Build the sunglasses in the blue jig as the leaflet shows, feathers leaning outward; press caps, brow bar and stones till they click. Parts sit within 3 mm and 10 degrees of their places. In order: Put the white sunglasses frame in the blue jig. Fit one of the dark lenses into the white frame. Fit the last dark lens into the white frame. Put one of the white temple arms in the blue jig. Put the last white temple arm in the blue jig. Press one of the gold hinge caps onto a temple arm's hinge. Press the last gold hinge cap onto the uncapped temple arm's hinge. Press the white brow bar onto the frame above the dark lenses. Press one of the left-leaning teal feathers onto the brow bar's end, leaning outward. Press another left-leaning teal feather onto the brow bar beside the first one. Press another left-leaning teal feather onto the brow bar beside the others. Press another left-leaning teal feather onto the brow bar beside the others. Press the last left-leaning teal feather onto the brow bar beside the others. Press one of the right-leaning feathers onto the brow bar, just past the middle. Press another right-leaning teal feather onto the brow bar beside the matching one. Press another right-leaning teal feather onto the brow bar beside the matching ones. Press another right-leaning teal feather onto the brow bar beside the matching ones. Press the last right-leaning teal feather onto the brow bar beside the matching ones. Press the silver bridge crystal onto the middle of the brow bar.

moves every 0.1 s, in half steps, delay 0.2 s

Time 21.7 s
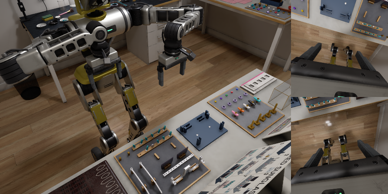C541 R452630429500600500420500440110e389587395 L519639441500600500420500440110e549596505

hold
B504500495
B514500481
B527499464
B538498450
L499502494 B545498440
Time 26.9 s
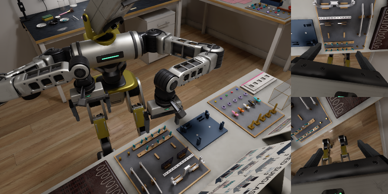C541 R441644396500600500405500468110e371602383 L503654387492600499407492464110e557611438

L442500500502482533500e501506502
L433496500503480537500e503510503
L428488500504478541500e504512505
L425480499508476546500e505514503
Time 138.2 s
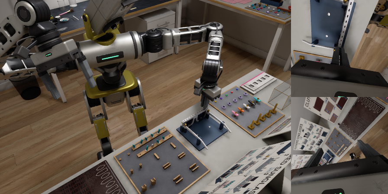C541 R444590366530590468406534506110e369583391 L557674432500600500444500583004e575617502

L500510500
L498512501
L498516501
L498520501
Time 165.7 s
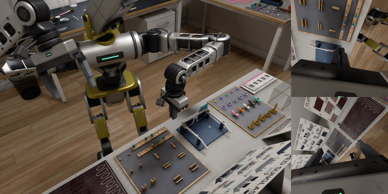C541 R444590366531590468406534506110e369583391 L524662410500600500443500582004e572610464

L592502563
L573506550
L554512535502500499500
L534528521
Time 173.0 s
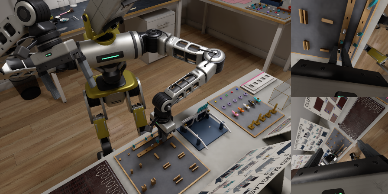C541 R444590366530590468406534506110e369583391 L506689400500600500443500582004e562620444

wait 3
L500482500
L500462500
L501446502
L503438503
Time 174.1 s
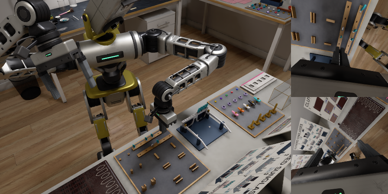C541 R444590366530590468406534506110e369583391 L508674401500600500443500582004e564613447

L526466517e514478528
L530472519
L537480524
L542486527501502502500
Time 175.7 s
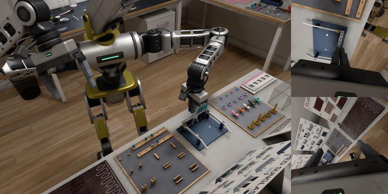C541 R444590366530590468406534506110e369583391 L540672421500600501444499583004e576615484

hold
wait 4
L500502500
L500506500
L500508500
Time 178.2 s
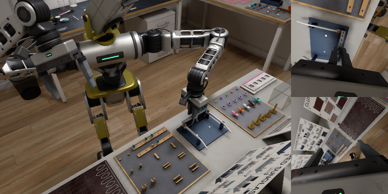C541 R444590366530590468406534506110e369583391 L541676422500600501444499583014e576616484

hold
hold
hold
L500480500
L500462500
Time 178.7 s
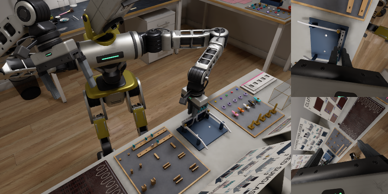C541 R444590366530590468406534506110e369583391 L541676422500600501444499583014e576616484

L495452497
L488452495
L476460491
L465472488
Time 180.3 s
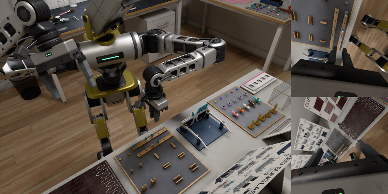C541 R444590366530590468406534506110e369583391 L497665405500600500443500582018e559609441

L493558498
L497564500
L500554500e502520499
L500536500
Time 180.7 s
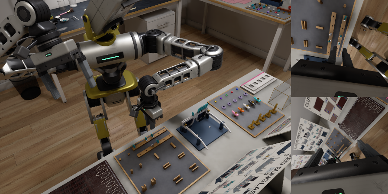C541 R444590366530590468406534506110e369583391 L494676404500600500443500582018e557615438

L500516500
L500506500
hold
hold
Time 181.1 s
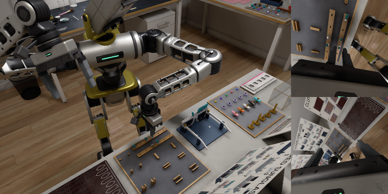C541 R444590366530590468406534506110e369583391 L494683404500600500443500582018e557617438

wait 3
L501514502
L503528500500500500495
L502532499
L500526500
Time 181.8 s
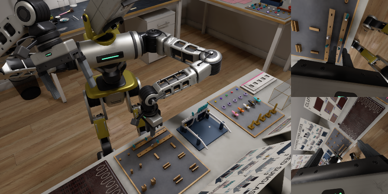C541 R444590366530590468406534506110e369583391 L494686404500600500443500582013e557618438

hold
L500504500
hold
L500500500500500500486
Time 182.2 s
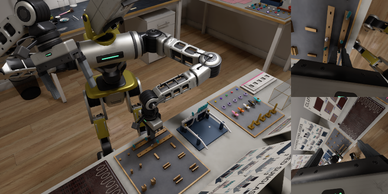C541 R444590366530590468406534506110e369583391 L494689404500600500443500582013e557620438

hold
hold
hold
hold
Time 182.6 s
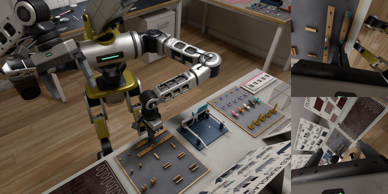C541 R444590366530590468406534506110e369583391 L494689404500600500443500582004e557620437

hold
L500480500
L500458500
L503444500
L507440502
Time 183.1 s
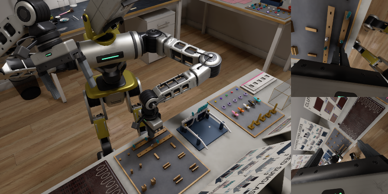C541 R444590366530590468406534506110e369583391 L494686404500600500443500582004e557618438

L512444505
L517448507
L522454507
L526462509e517474525
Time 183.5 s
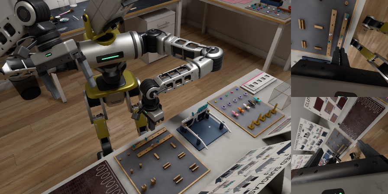C541 R444590366530590468406534506110e369583391 L496674405500600500443500582004e559612441

L533468511
L539472514
L546478516
L551484516500502500500
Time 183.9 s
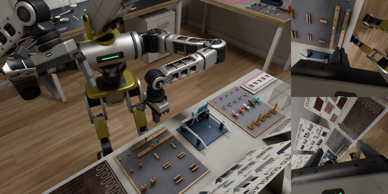C541 R444590366531590468406534506110e369583391 L502665407500600500443500582004e564608448

L560490519
L566496524
L580500528
L592502531
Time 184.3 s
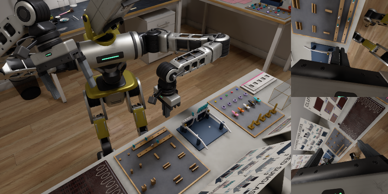C541 R444590366531590468406534506110e369583391 L515662411500600500443500583004e570609460

L582504529502502499500
L562512522e512502559
L543528516e507504542
L528542510
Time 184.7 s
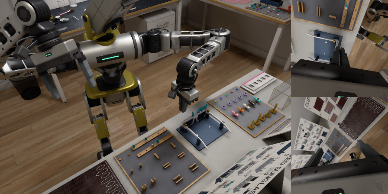C541 R444590366531590468406534506110e369583391 L532663417500600500444500583004e575611477

L515546508
L508536503
L504520502
L501506502
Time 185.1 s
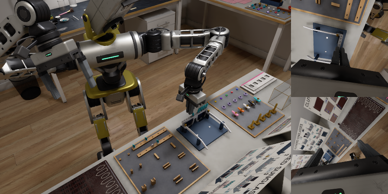C541 R444590366530590468406534506110e369583391 L538672420500600501444499583004e576614481

hold
hold
hold
hold
hold
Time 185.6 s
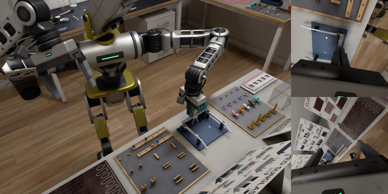C541 R444590366530590468406534506110e369583391 L538673420500600500444500583004e576614481

L500502500
L503506500501498502500
L503508500
L500510500
L500510500
L500510500
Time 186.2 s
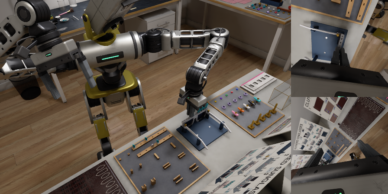C541 R444590366530590468406534506110e369583391 L538675420499600501443499582004e576615481

L500510500
L500510500
L500514500
L500518500
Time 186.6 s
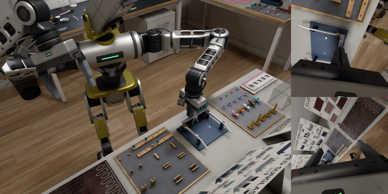C541 R444590366531590468406534506110e369583391 L538676420500600501443499582004e576615481

L500520500
hold
hold
L498510501498500501510
L498502501
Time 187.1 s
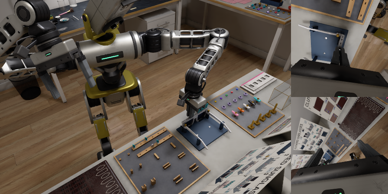C541 R444590367531590468406534506110e369583391 L539676420500600501443499582004e576615481

L500500500
hold
hold
hold
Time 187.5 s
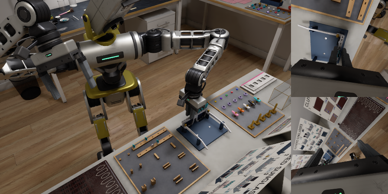C541 R444590366530590468406534506110e369583391 L538676420500600501443499582014e576615481

hold
hold
L500480500
L499458498
L493448495
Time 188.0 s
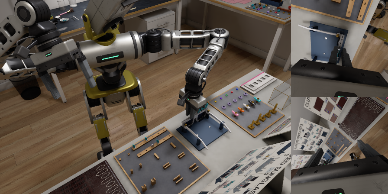C541 R444590366530590468406534506110e369583391 L538674420500600500443499582014e576615482

L485450492
L476462484
L463476476500500500503
L446488465e488484438
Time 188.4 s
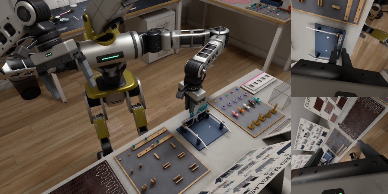C541 R444590366530590468406534506110e369583391 L535664418500600500443500582014e575612478

L430496457e478484418
L416498446e468484403
L407500440
L414502445
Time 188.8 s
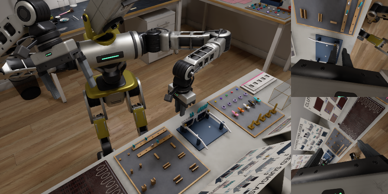C541 R444590366530590468406534506110e369583391 L521662409500600500443500582017e570609461

L429504456500498500503
L446512465
L458522473
L471536483
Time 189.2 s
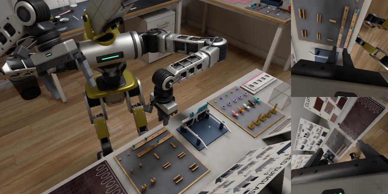C541 R444590366530590468406534506110e369583391 L504663398500600501443500582020e561608443

L482546489
L492560494
L497568497e500524497
L500558500
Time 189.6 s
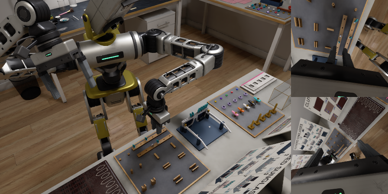C541 R444590366530590468406534506110e369583391 L500673395500600501443500582020e557613438

L500538500
L500520500
hold
hold
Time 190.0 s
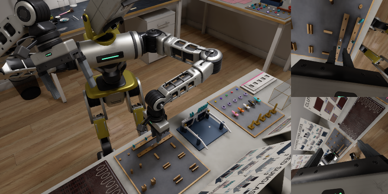C541 R444590366530590468406534506110e369583391 L500683395500600500443500582020e557617438

hold
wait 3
L500514500498500501497
L502528499498500501494
L500530500
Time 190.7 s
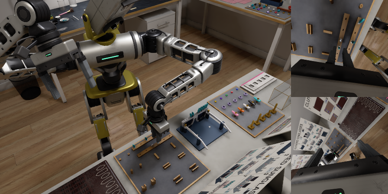C541 R444590366530590468406534506110e369583391 L500684395500600500443500582017e557617438

L500524500
L500514500
hold
hold
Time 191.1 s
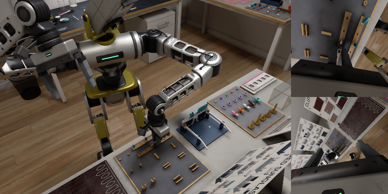C541 R444590366530590468406534506110e369583391 L500689395499600500443500582014e557620438

L500500500499500498486
hold
hold
hold
hold
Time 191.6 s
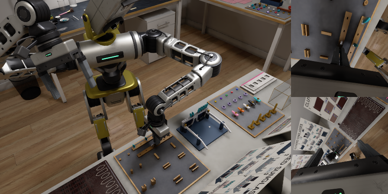C541 R444590366530590468406534506110e369583391 L500689395500600499443501582004e557620438

hold
L500480500
L500460500
L501446502
L503440503
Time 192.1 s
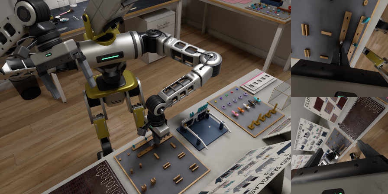C541 R444590366530590468406534506110e369583391 L500686395500600499443501582004e557618438

L507440505
L512448508
L518456511
L522460513e513474521
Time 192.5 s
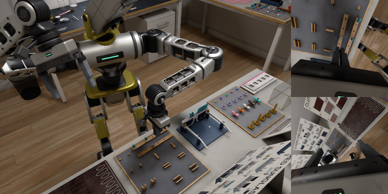C541 R444590366531590468406534506110e369583391 L501673396500600499443501582004e559613440

L526466517
L531472520
L538478525501500502500
L542484527
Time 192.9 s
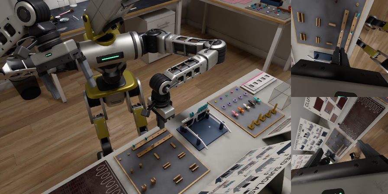C541 R444590366530590468406534506110e369583391 L506665399500600499443501582004e563608447

L550492530502502499500
L557496535
L567498543
L573500547501500502500
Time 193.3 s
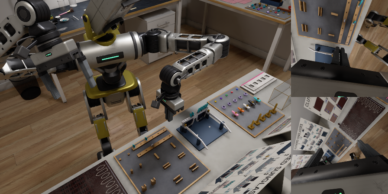C541 R444590366531590468406534506110e369583391 L517662406500600500443500582004e569609458

L565508541
L549516532e513506558
L533532519
L522544513
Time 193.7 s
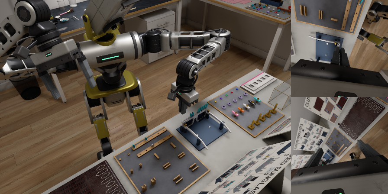C541 R444590366531590468406534506110e369583391 L531663415499600500443499582004e575611474

L514544509
L507534505
L501518502
hold
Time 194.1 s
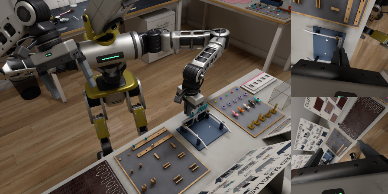C541 R444590366530590468406534506110e369583391 L535672418499600500444499583004e575614478

hold
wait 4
L503502500
L503504500
L503508500
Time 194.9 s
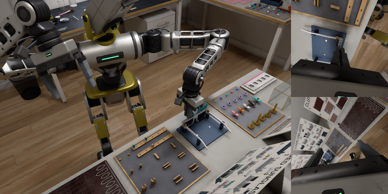C541 R444590366530590468406534506110e369583391 L535673418499600500443499582004e575615478

L500510500
L500510500
L500510500
L500510500
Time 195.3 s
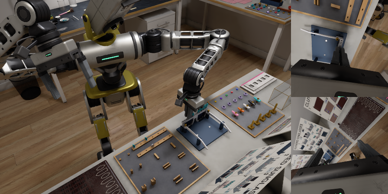C541 R444590366530590468406534506110e369583391 L536675418499600500443499582004e575615478

L500512500
L500516500
L500520500
L500520500
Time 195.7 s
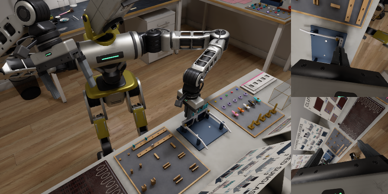C541 R444590367531590468406534506110e369583391 L536675418500600500443500582004e575615478

hold
hold
L500510500500500500510
L500502500
L500498500
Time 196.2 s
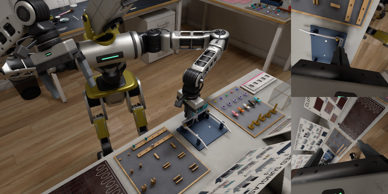C541 R444590367531590468406534506110e369583391 L536676418500600500443500582005e575616478

hold
hold
hold
L500498500
